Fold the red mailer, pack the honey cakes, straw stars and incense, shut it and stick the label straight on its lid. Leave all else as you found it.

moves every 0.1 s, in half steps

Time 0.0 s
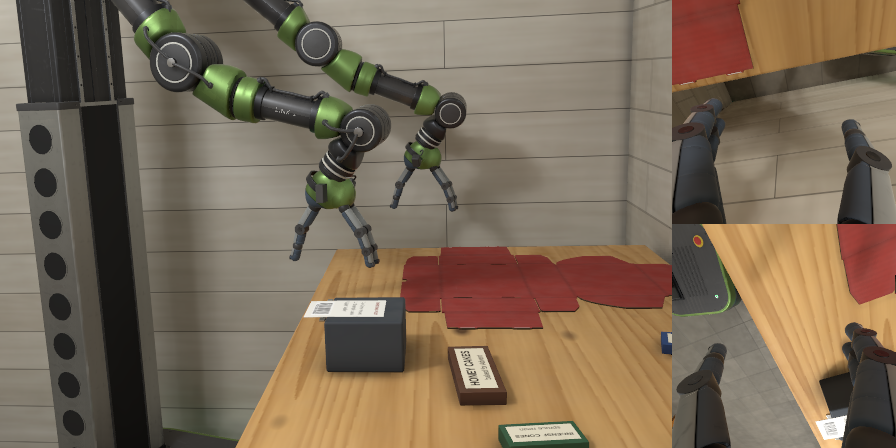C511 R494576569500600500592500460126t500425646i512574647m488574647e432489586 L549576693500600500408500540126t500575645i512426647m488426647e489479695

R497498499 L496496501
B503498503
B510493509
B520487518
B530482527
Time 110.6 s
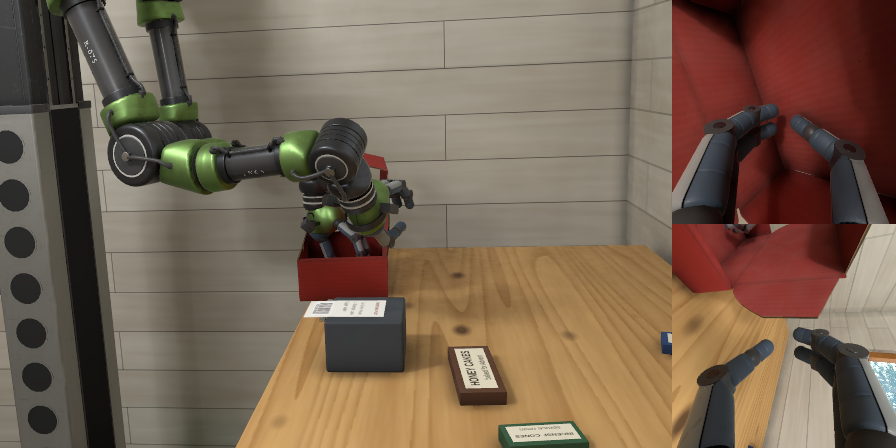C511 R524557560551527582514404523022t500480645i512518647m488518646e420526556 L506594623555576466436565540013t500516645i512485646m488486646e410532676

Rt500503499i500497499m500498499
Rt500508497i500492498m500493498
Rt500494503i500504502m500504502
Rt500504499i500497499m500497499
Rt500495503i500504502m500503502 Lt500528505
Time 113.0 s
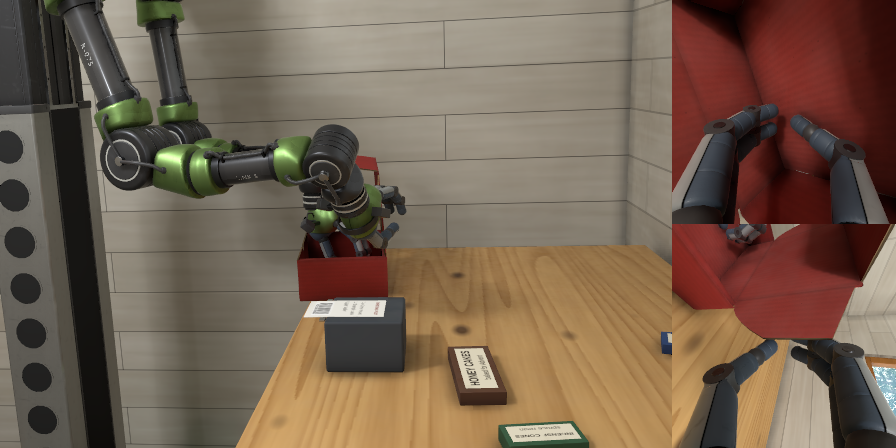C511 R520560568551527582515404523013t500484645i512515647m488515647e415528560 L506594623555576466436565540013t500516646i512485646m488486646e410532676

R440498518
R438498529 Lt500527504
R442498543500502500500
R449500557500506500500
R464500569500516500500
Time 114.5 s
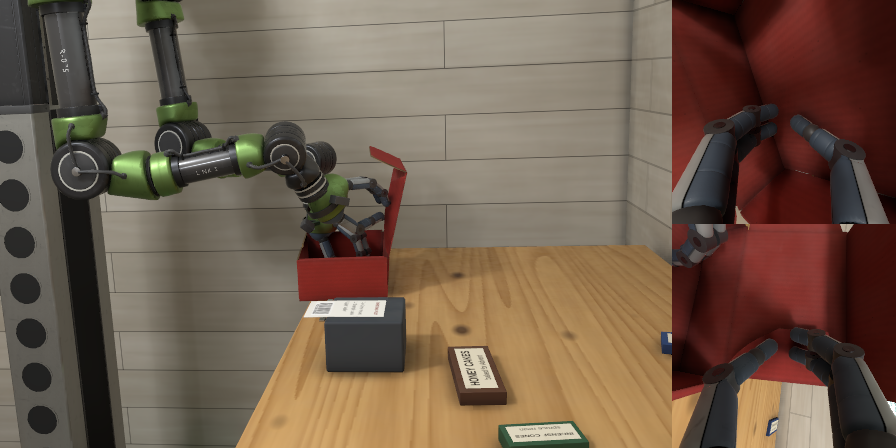C511 R517560595580528553523404515012t500484645i512515647m488512646e390532571 L505594623555576466436565540013t500516645i512485646m488486646e410532676

R514500503m500505502
Lt500527505
Rm500505502
Rm500505502
Rm500505502
Rm500505502
hold
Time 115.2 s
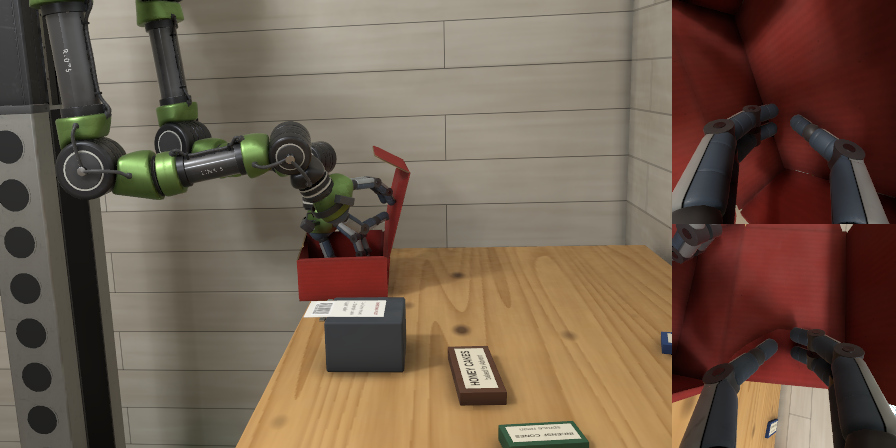C511 R518560595580528553523404515014t500484645i512515647m488514647e392532570 L505594623555576466436565540013t500516646i512485646m488486646e410532676

Rm500505501
R500500500
R489500498500498500500
R476500492500494500500 Lt500527504
R456500481500484500500m500502501
R444500465500472500500
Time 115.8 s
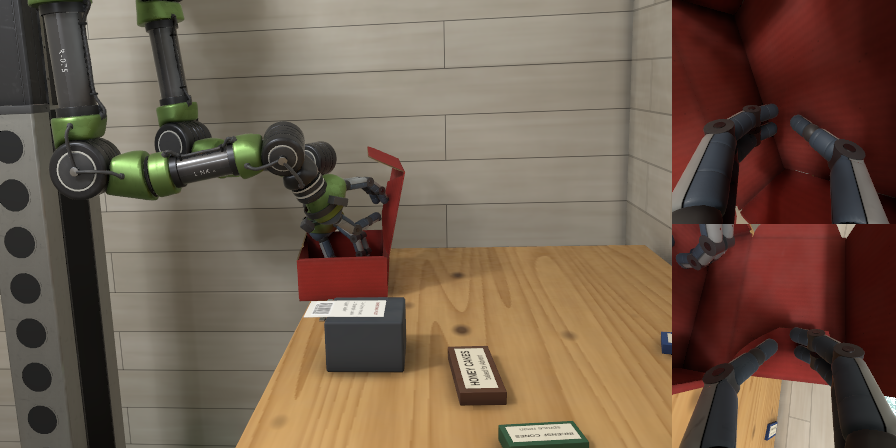C511 R515560594578528556522404516015t500484645i512515647m488518647e389532571 L505594623555576466436565540013t500516646i512485646m488486646e410532676

R445502445500460500500m500499500
R456500426500450500500m500498500
R473498412500452500500
R483494406500458500500m500497499 L492516503
R482490411499474503500 L491502504
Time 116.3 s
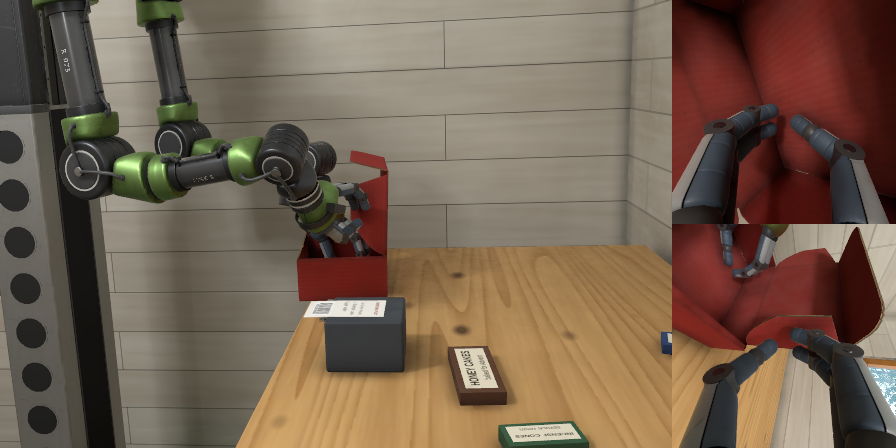C511 R505559576555528579515404523014t500484645i512515647m488516647e395532568 L505594623555576466436565540014t500516646i512485646m488486646e410532676

R474488428496490505500 L489484505
R464492466488510515500 L481452510t500525504
R457498511479526523500 L475422516t500520503
R455510556471540533500 L472398526499502498500t500509501
R458518585468548538500 L474388536495504496500t500485498
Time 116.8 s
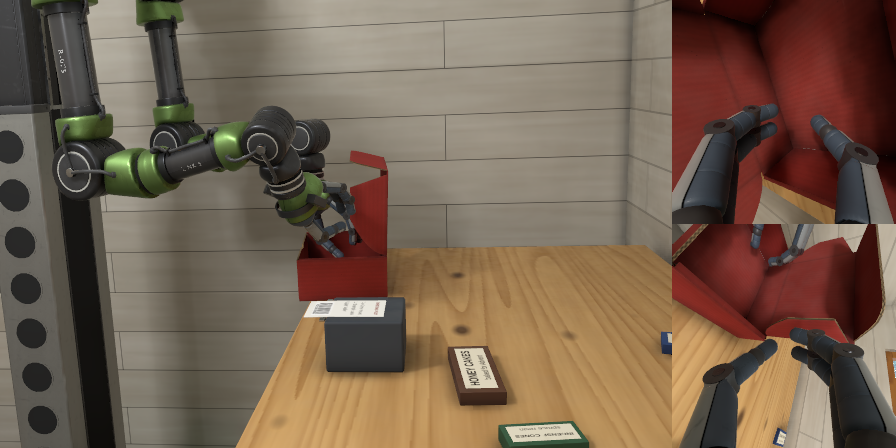C511 R497560575559546566534411531014t500484645i512515647m488515647e391532570 L501580626555576465436565541036t500539650i512485646m488486646e407532678

R461524597464552540500 L481402558490508492500t500478496
R468524600464552540500 L492424582487512487500t500480496
R485526594467548534500 L506450608482518483500
R509530587473540528500 L519464624479522478500
R542536575483526518500 L531472631474526474500
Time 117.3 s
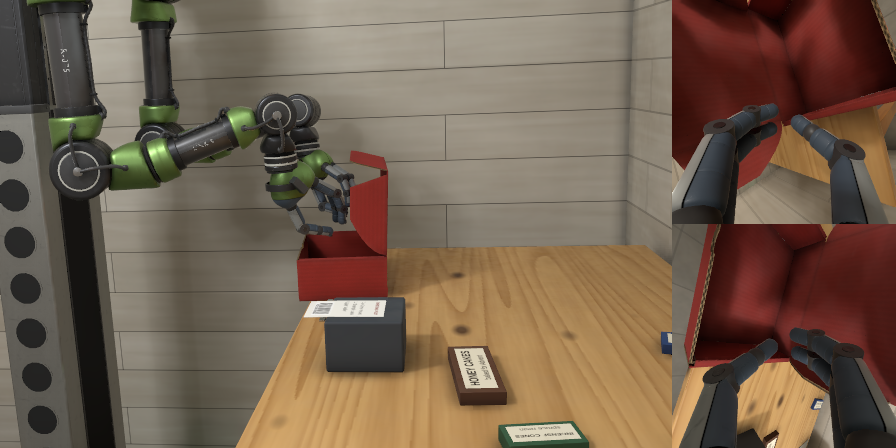C511 R495567595561574529567433532014t500484645i512515647m488515647e388532570 L502565646557564449448576539014t500516646i512485646m488486646e397532681

R565544563490514511500 L538476628472526473500
R566556543 L555476617471528474500
R552568528 L571476601471530474500
R528580513 L584476567471532471500
R511586505 L587480531474534472500
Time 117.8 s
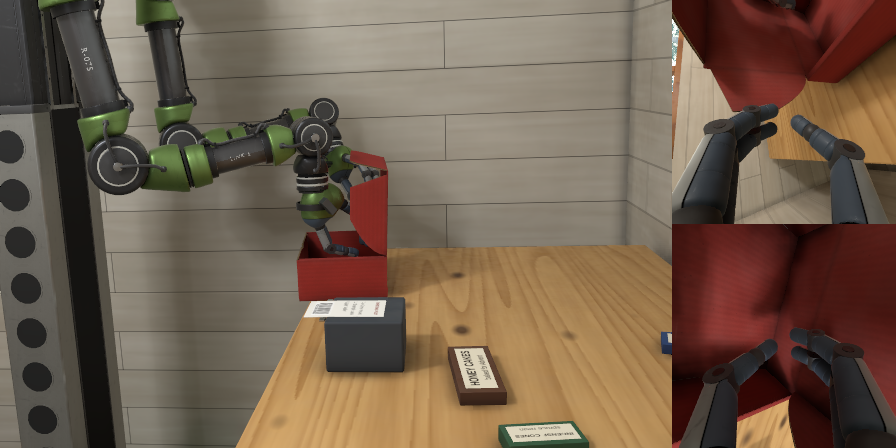C511 R506581602559577525570436531014t500484645i512515647m488515647e402531574 L517560667553538424473592528013t500516646i512485646m488486646e407532681

R500582500 L573484498481528474500
R497572499 L553488482490520481500
R496554498 L527494480495510489500
R496540498
R497526499 L501498494499502498500
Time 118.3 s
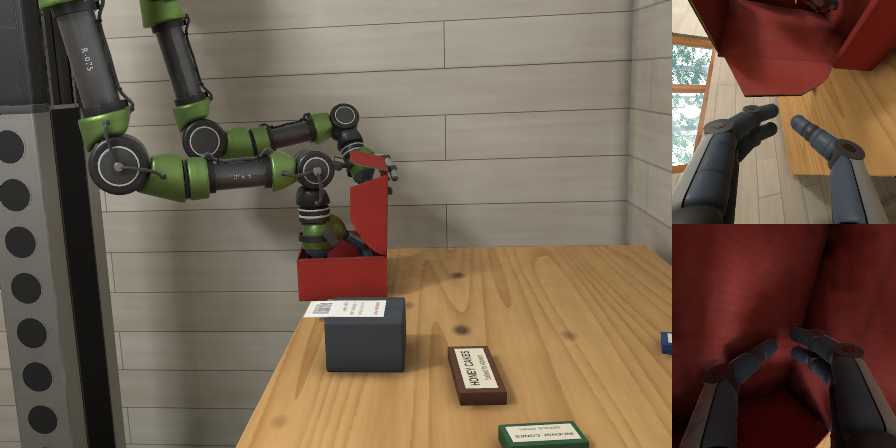C511 R506594603559577525570436531012t500486645i512515647m488515647e402531574 L526558665546527416487596524013t500516646i512485646m488486646e419531685

R497516499
hold
Rt500495502
Rt500493503
Rt500492503
Rt500491504
Rt500490504 L499500498
R501508502t500489504 L504502492
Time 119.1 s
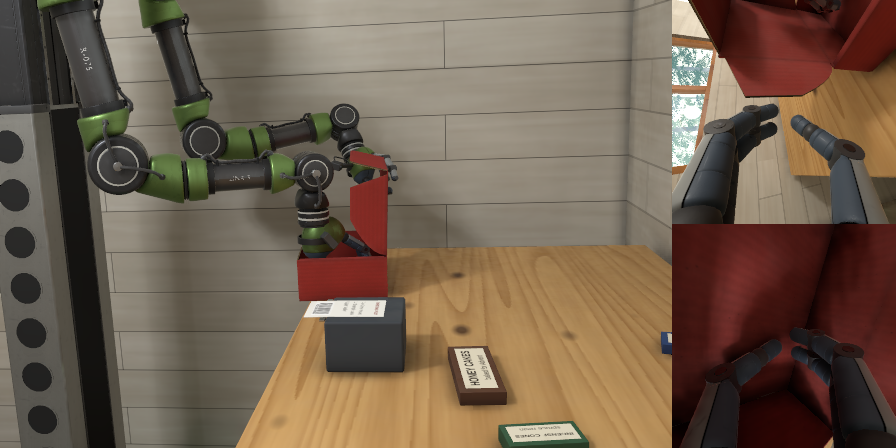C511 R506595602559577525570436531009t500489644i512515647m488515647e402531574 L526558665546527415487596524013t500516646i512485646m488486646e420531685

R501510502t500488504 L511504483
R501512502 L519506471
R500514500t500487505 L521508462500502500500
R500516500t500486505 L512508463
Rt500485505 L500506474
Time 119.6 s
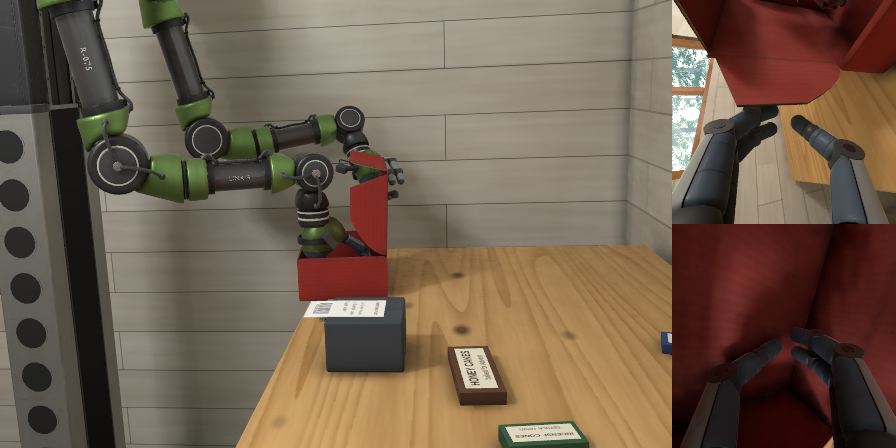C511 R506595602559577525570436531009t500489644i512515647m488515647e402531574 L529560659545527415487596524013t500516646i512485646m488486646e422530684

Rt500483505 L481504489
Rt500482505 L466502499
Rt500481506 L455500501
Rt500480506 L450498500
Rt500479506 L445498493
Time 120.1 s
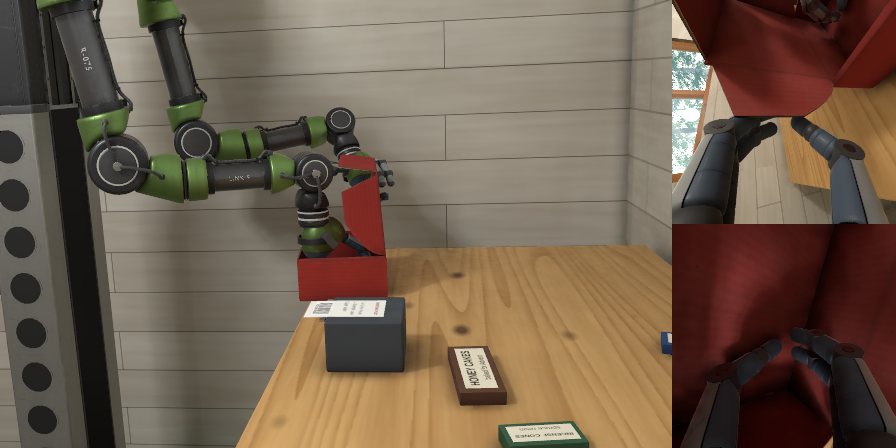C511 R506595602559577525570436531009t500489644i512515647m488515647e402531574 L523560658545527415487596524013t500516646i512485647m488486646e415532683

R501516502t500478506 L442498485
Rt500477506 L442498474
Rt500476506 L444500462500500500500
Rt500476505 L452500448500494500500
Rt500475505 L461500437500486500500
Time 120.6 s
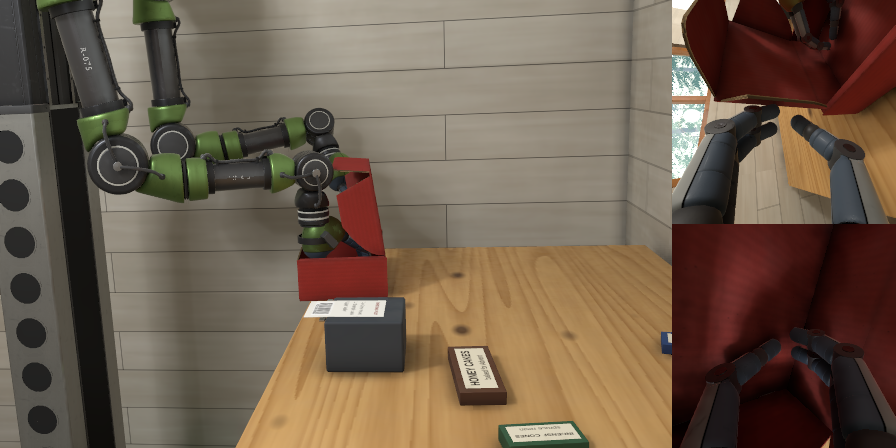C511 R506595602559576525570436531010t500488644i512515647m488515647e402531574 L510560652546527416487596524013t500516646i512487646m488486646e402532680

Rt500475505 L477500429500476500500i500498501
R500520500501500502500t500475505 L492500426500468500500
Rt500475505 L508500425500460500500
Rt500474505 L522500431500456500500i500497501
L534502442500458500500
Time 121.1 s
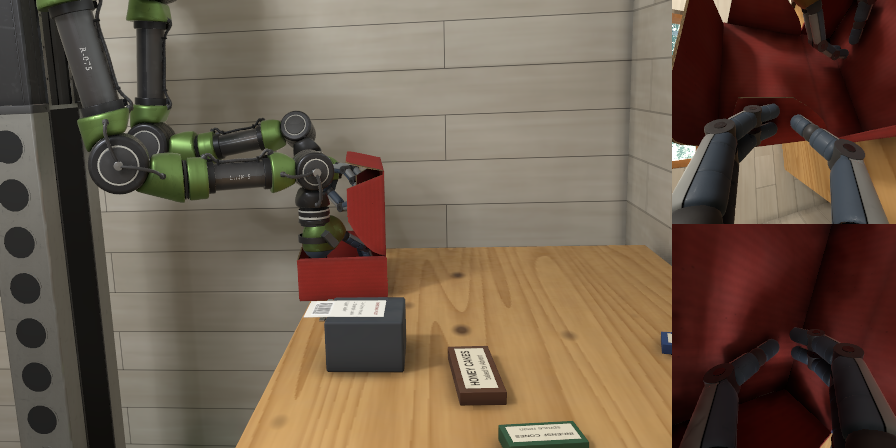C511 R506594603559576525570435531012t500486645i512515647m488515647e403531574 L509560637566528430481596520013t500516646i512486646m488486646e390532681

L541500456499466498500i500497501
Rt500474505 L543500471499478498500i500499501
L541500483500488500500i500501500m500498501
Rt500473506 L537502490m500497502
R497522499 L529502493m500496502
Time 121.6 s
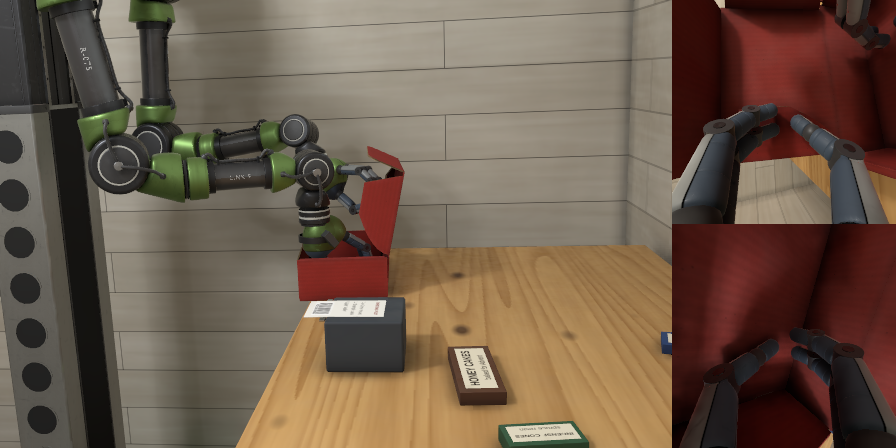C511 R506594603559576525570435531012t500486645i512515647m488515647e403531574 L516560631577527442478596516013t500516646i512484647m488488645e395532682

L519502497500500500500m500495502
Rt500472505 L513500498m500495502
Lm500495502
Lm500495502
Lm500495502
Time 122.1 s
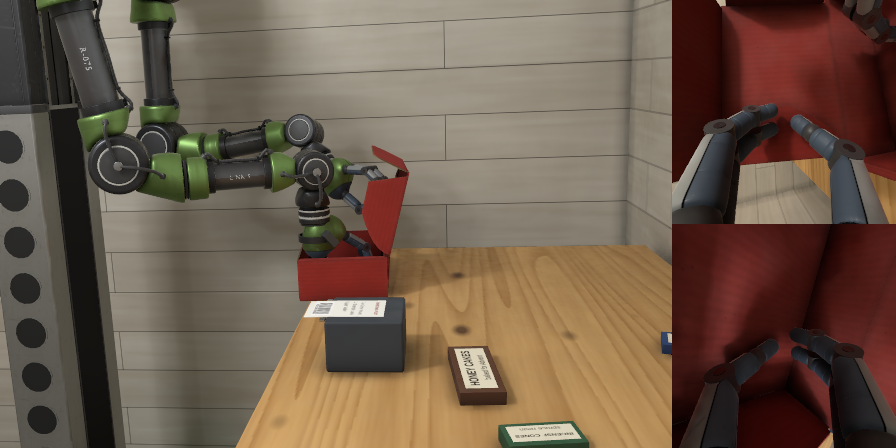C511 R506594603560576525570435531012t500485645i512515647m488515647e403531574 L519560631577527442478596516013t500516646i512485647m488486647e397532681

Rt500471505 L503502498m500495501
Lm500495501
Lm500495501
hold
L502502499
Rt500470505 L491500501500502500500
L478500507500506500500m500497501
L460500519500516500500
